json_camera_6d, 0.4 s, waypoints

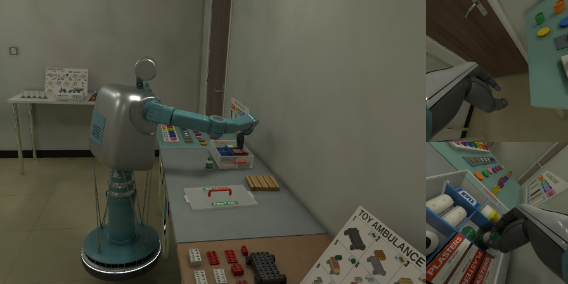R 166 33 2051, -7 95 31, -20 -32 93, 14, tips 16 32 124, 21 61 125, 4 62 125. L -456 -258 2688, -6 95 30, -67 19 -72, 12, tips 15 -28 124, 15 -66 126, 6 -43 74. Base. Camera 1482, 7 -95 -30
{"right": {"position": [0.166, 0.033, 2.051], "rotation": [-0.977, 0.003, -0.214, -0.203, -0.319, 0.926], "gripper": 0.014, "thumb": [0.016, 0.032, 0.124], "index": [0.021, 0.061, 0.125], "middle": [0.004, 0.062, 0.125]}, "left": {"position": [-0.456, -0.258, 2.688], "rotation": [0.738, 0.245, -0.629, -0.672, 0.185, -0.717], "gripper": 0.012, "thumb": [0.015, -0.028, 0.124], "index": [0.015, -0.066, 0.126], "middle": [0.006, -0.043, 0.074]}, "base": [0.000, 0.000, 0.000]}

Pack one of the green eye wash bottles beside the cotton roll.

{"right": {"position": [0.163, 0.034, 2.050], "rotation": [-0.977, 0.001, -0.214, -0.203, -0.317, 0.926], "gripper": 0.000, "thumb": [0.016, 0.042, 0.122], "index": [0.020, 0.055, 0.123], "middle": [0.004, 0.057, 0.123]}, "left": {"position": [-0.456, -0.258, 2.688], "rotation": [0.738, 0.245, -0.629, -0.672, 0.185, -0.717], "gripper": 0.012, "thumb": [0.015, -0.027, 0.124], "index": [0.015, -0.066, 0.126], "middle": [0.006, -0.043, 0.074]}, "base": [0.000, 0.000, 0.000]}
